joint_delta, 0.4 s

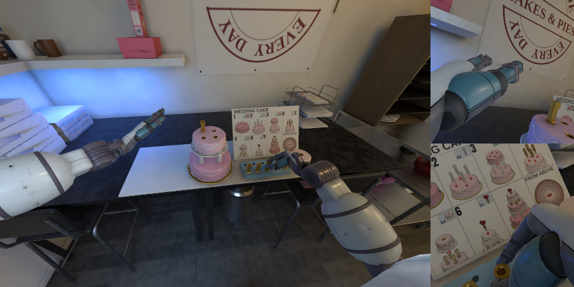R joints 5 35 22 124 33 -58 71, 605 -463 937, 55 48 -68, 65 -76 -1, 7, tips 21 37 153, 24 74 155, 8 54 86. L joints 98 51 -92 101 33 5 94, 773 17 1098, 5 -87 -48, -87 20 -46, 58, tips 88 -109 107, 46 -181 114, 8 -193 122. Torso joints 493. Base. Head -18 37. Camera 190 -27 1473, 75 -25 -61, -32 -95 0

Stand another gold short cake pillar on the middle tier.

R502503502504502493502493t502513497i502486496m500500494 L500500500500500500500499t501500500m500499498 B500500500 E500500
